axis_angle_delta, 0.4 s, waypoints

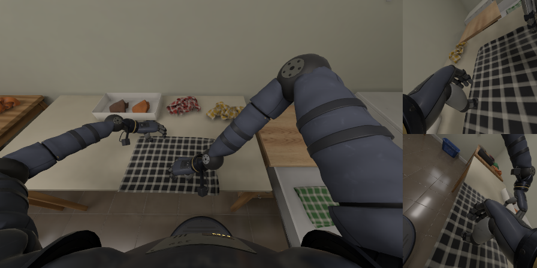R 338 88 885, 2 11 -99, 13 98 11, 39, tips 15 20 125, 21 74 126, 4 74 125, -13 75 121, -27 77 109. L 553 228 885, 9 -17 -98, -41 89 -19, 39, tips 15 -20 124, 21 -74 125, 4 -74 125, -13 -75 121, -28 -76 109. Base. Head 0 52. Camera 125 0 1469, 62 0 -79, 0 -100 0

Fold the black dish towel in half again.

right position: -1.0 5.4 -3.7; rotation: -0.68 0.10 0.73 8.3; gripper: 3.9; thumb: 0.0 0.1 0.0; index: 0.0 0.0 0.0; middle: 0.0 0.0 0.0; ring: 0.0 0.0 0.0; little: 0.0 0.0 0.0
left position: 4.2 -7.3 -3.8; rotation: 0.36 0.10 -0.93 25.1; gripper: 3.9; thumb: 0.0 0.0 0.0; index: 0.0 0.0 0.0; middle: 0.0 0.0 0.0; ring: 0.0 0.1 0.0; little: 0.0 0.0 0.0
base: 0.0 0.0 0.0
head: 0.0 0.1
